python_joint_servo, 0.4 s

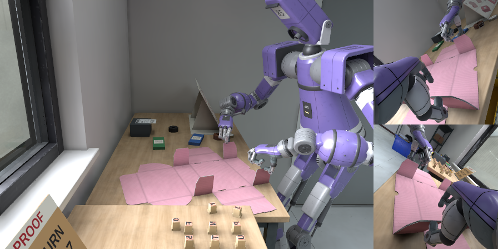R joints 10 44 -10 126 69 -53 -36, 358 -133 76, 15 25 -96, 49 82 29, 23, tips 19 23 104, 16 77 108, 6 44 74, -10 40 66. L joints 11 51 -16 128 66 -44 -28, 355 129 76, 16 -24 -96, -52 81 -29, 23, tips 20 -22 104, 16 -77 108, 6 -44 74, -10 -40 66. Torso joints 469. Base. Camera 945 968 569, -32 -90 -31, -95 33 2
right.servo_j([0.170, 0.770, -0.168, 2.199, 1.205, -0.919, -0.628])
right.gripper.move(0.023)
right.move_thumb(0.019, 0.023, 0.104)
right.move_index(0.016, 0.077, 0.108)
right.move_middle(0.006, 0.044, 0.074)
right.move_ring(-0.010, 0.040, 0.066)
left.servo_j([0.197, 0.895, -0.286, 2.227, 1.151, -0.770, -0.489])
left.gripper.move(0.023)
left.move_thumb(0.020, -0.022, 0.104)
left.move_index(0.016, -0.077, 0.108)
left.move_middle(0.006, -0.044, 0.074)
left.move_ring(-0.010, -0.040, 0.066)
torso.move(0.469)
base.move(0.000, 0.000, 0.000)

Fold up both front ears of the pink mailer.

right.servo_j([0.165, 0.767, -0.169, 2.200, 1.201, -0.914, -0.629])
right.gripper.move(0.032)
right.move_thumb(0.017, 0.012, 0.107)
right.move_middle(0.006, 0.044, 0.075)
left.servo_j([0.191, 0.891, -0.287, 2.226, 1.146, -0.765, -0.490])
left.gripper.move(0.030)
left.move_thumb(0.018, -0.015, 0.106)
